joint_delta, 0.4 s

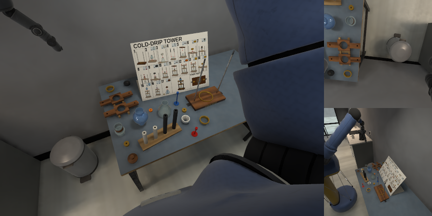R joints 133 6 -110 96 -71 41 90, 678 145 514, 0 0 -100, 0 100 0, 152, tips 0 -92 177, 15 90 178, -15 90 178. Torso joints 673. Base. Head -27 51. Camera 123 -39 762, 55 -29 -79, -46 -89 0

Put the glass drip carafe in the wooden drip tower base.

R500501500500500500500500m500500500 B515542396
